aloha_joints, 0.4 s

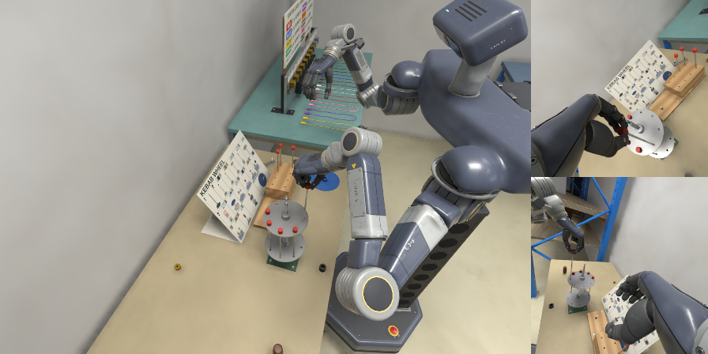R joints 85 67 -34 109 116 -102 -2, 332 -291 1233, 0 42 -91, 79 55 26, 50, tips 15 14 124, 21 80 125, 4 79 126, -12 80 122, -28 82 109. L joints 39 81 -58 126 70 -96 46, 387 76 1156, 3 -1 -100, -86 51 -3, 7, tips 15 -35 124, 24 -57 125, 6 -58 125, -10 -43 56, -22 -42 51. Torso joints 645. Base. Camera 460 648 1753, 6 -71 -71, -100 -5 -4
[0.686, 1.417, -1.010, 2.200, 1.227, -1.684, 0.806, 0.07, 0.015, -0.035, 0.124, 0.024, -0.057, 0.125, 0.006, -0.058, 0.125, -0.010, -0.043, 0.056, -0.022, -0.042, 0.051, 1.482, 1.163, -0.601, 1.896, 2.027, -1.774, -0.028, 0.52, 0.015, 0.014, 0.124, 0.021, 0.080, 0.125, 0.004, 0.079, 0.126, -0.012, 0.080, 0.122, -0.028, 0.082, 0.109, 0.645, 0.000, 0.000, 0.000]

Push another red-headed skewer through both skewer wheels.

[0.699, 1.387, -1.042, 2.214, 1.193, -1.669, 0.799, 0.00, 0.017, -0.051, 0.119, 0.022, -0.047, 0.122, 0.005, -0.051, 0.122, -0.011, -0.043, 0.056, -0.021, -0.041, 0.052, 1.482, 1.163, -0.601, 1.896, 2.027, -1.774, -0.027, 0.52, 0.015, 0.014, 0.124, 0.021, 0.079, 0.126, 0.004, 0.079, 0.126, -0.012, 0.080, 0.122, -0.028, 0.082, 0.109, 0.645, 0.000, 0.000, 0.000]
